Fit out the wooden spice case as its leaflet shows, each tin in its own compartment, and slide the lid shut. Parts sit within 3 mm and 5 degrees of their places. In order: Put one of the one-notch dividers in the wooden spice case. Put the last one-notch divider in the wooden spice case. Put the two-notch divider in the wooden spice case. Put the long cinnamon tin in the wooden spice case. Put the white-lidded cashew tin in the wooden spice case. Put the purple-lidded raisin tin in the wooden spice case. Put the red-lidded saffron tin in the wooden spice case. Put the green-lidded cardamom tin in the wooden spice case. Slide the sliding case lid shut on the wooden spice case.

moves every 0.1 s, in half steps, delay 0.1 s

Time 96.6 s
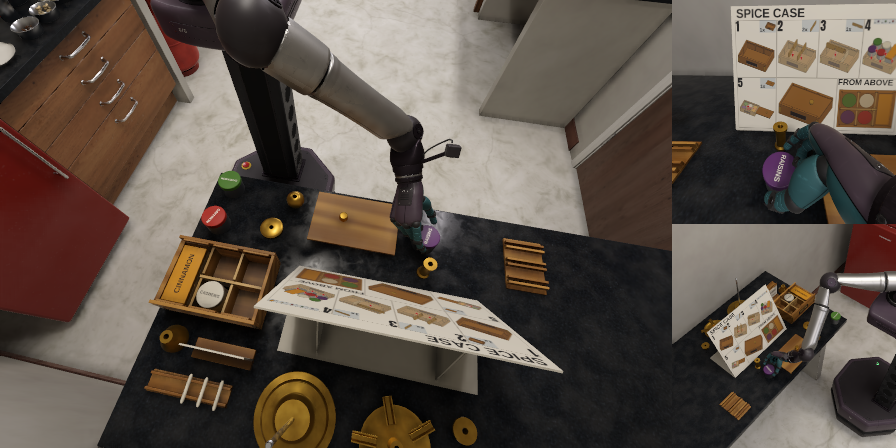C564 R557664321553581473456499410045t515505624i515587625m506543574r490540566l478539559e473567358

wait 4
R498496504
hold
hold
hold
Rt500504500i500496500
hold
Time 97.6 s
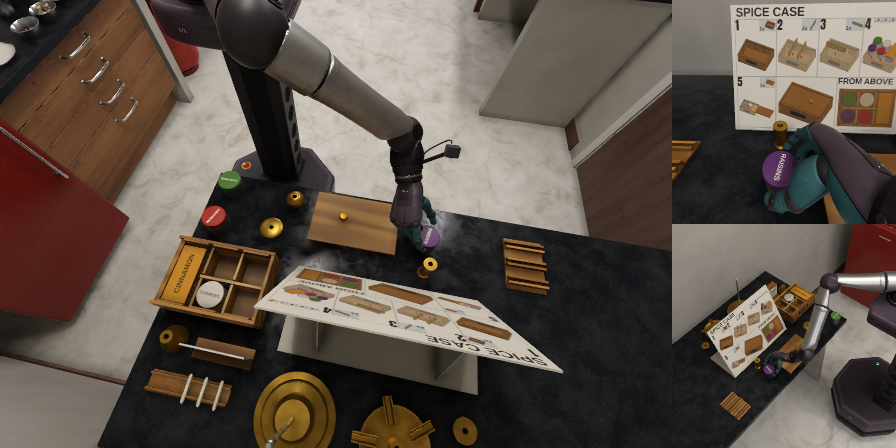C564 R557664321553581473456498410044t515506625i515587625m506543574r490540566l478539559e473567358

Rt500504500i500496500
Rt500504500i500495500
Ri500495500
Rt500503500i500501500
Rt501500500i500499500
Rt501504500i501494500m500500499r500500499l501500499
Rt500509499i501489499m500500497r500500497l501501498
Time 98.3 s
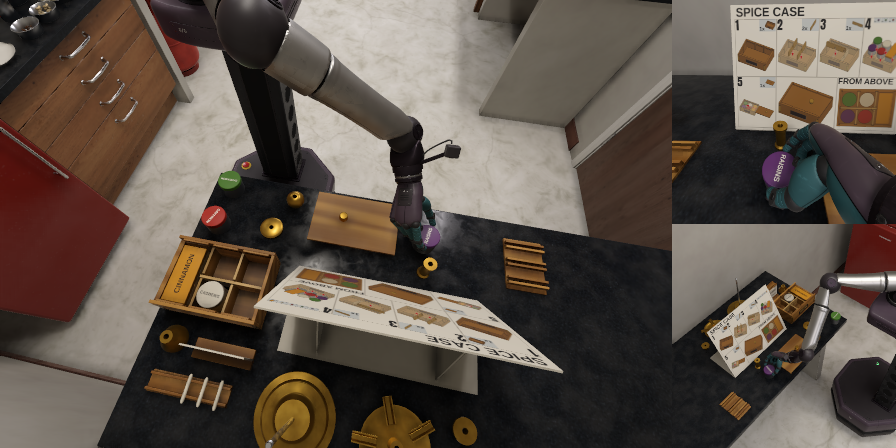C564 R557664321553581473456498410036t516511625i515581626m506543574r490540565l479539559e473567358

Rt500511499i501488499l501501497
R499494502m500500497r500500497
R496476503t500513499i501488499m500500497r500500497l501500498
R493454501500498500500m500500497l500500498
R472428497500492500500t501512499i501488499m500500497r500500497l500500498
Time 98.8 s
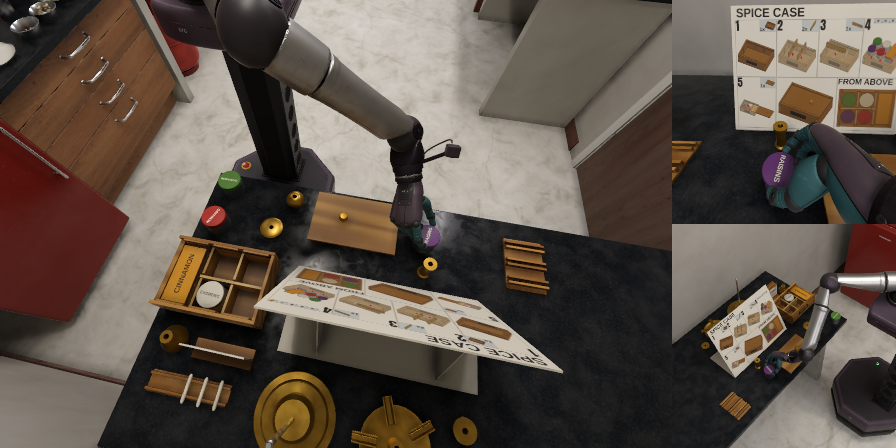C564 R557661321553580473456498410028t515516624i516575625m506543570r490540562l479540556e472564358

R449416489500484500500t500509499i500491499m500500497l500500498
R417422481500476500500t500508499i500491499m500500497r500501497l500501498e397416468
R415444482500476500500t499500501i499499501m500500507r500500506l500499506e399436473
R440472489500484500500t499500501i499500501l500499506
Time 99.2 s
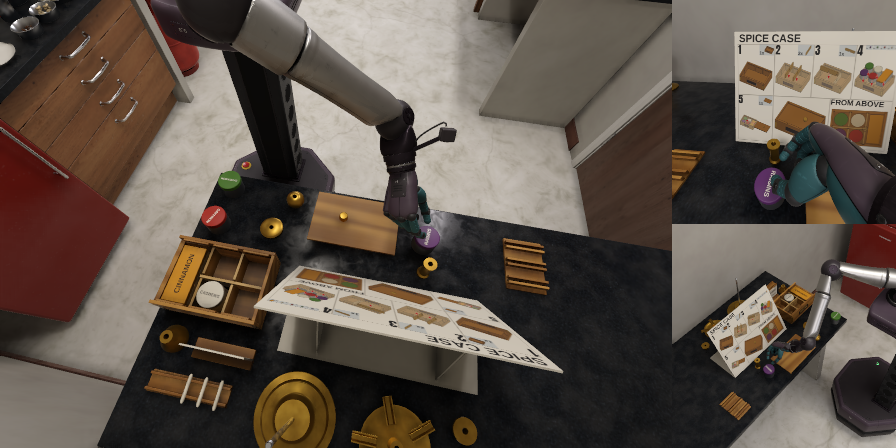C564 R547648319555581478465498406008t515529623i516562624m506543566r490540559l479540553e456550353

Rt500500501i500499501
Rt500503500i500496500
Rt500504500i500496500
Rt500504500i500496500
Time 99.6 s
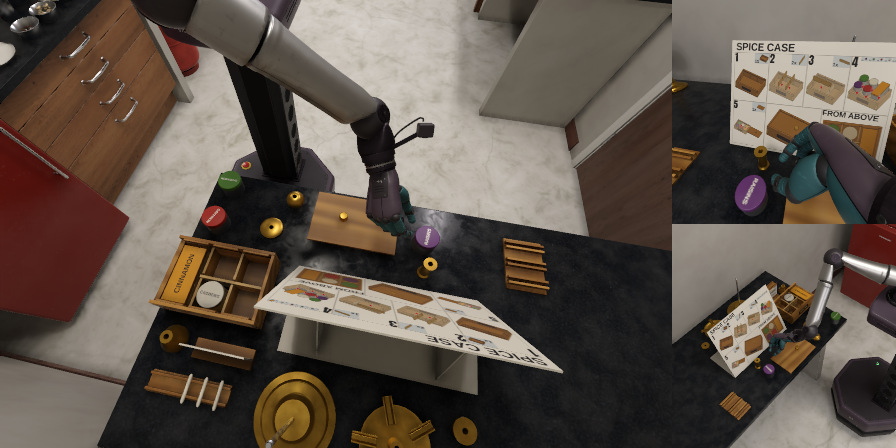C564 R542646318556581481470498405008t515529624i516561625m506543574r490540566l478539559e453549352

Rt500504500i500496500
Rt500503500i501495500
Rt500504500i501495500
Ri501495500
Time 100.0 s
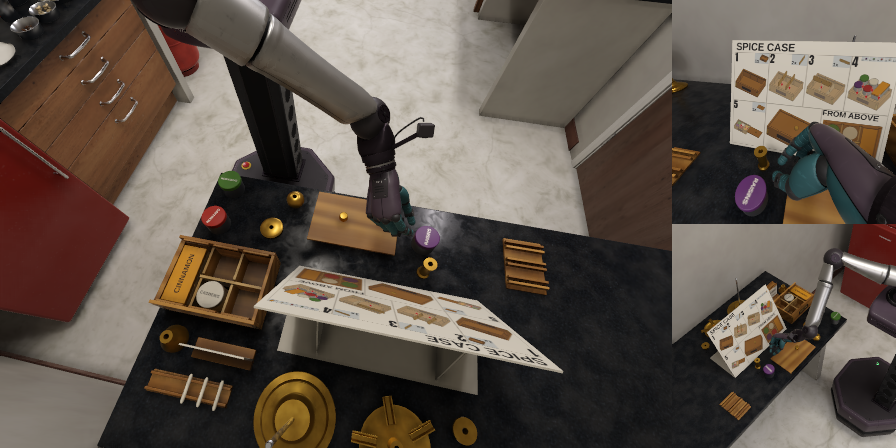C564 R542646318556581481470498405001t515534624i516556625m506543574r490540566l478539559e453549352

Rt500504500i500495500
Rt500504500
R503498504500502500500t500491500i499509500
R517500507500506500500t500478500i499524500
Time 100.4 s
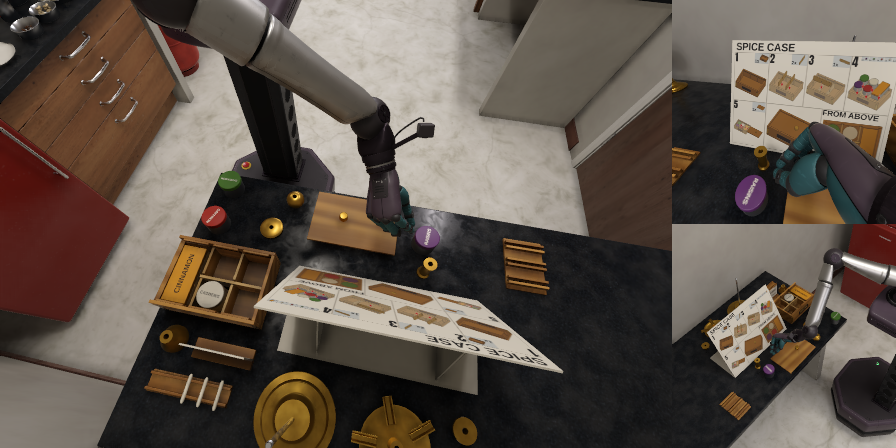C564 R542646318556581481470498405000t515538624i517552626m506543574r490540566l478539559e453549352

R536506510500510500500t500469500i499534500
R558514515500516500500i499527499
R566520517500520500500
R557522517500518500500
